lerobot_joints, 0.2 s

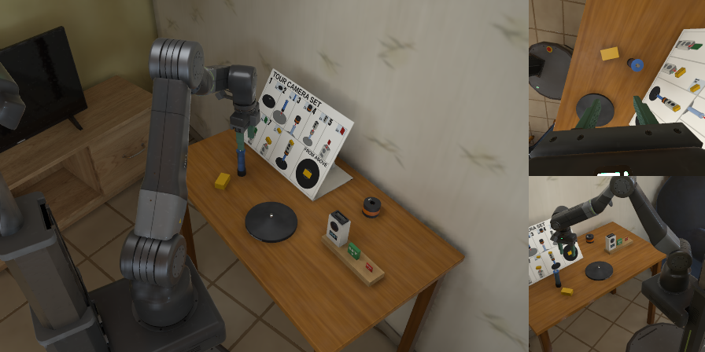R joints -49 44 72 -1 64 -77, 483 379 211, 0 -1 -100, 81 58 -1, 59. Torso joints 440. Base. Camera -45 -709 1165, 35 65 -68, 88 -48 0
{"j1.pos": -48.6, "j2.pos": 44.5, "j3.pos": 72.3, "j4.pos": -0.5, "j5.pos": 63.8, "j6.pos": -76.9, "grip.pos": 54, "t1.pos": 439.6, "forward.pos": 0.0, "left.pos": 0.0, "turn_left.pos": 0.0}

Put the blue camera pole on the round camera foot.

{"j1.pos": -50.9, "j2.pos": 51.0, "j3.pos": 64.1, "j4.pos": 0.1, "j5.pos": 65.0, "j6.pos": -84.6, "grip.pos": 54, "t1.pos": 439.6, "forward.pos": 0.1, "left.pos": 0.0, "turn_left.pos": 0.0}
